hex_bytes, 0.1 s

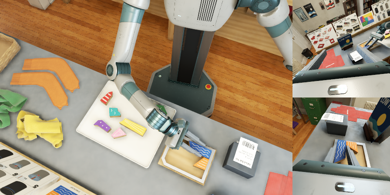R 193 1069 249, 74 58 -36, -44 0 -90, 39. L 551 774 314, -57 33 -75, -74 19 65, 128. Base. Camera 1115, -4 90 43, 100 4 0

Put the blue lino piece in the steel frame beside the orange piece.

7F27F4809800800800C27800800800800800800000800800800
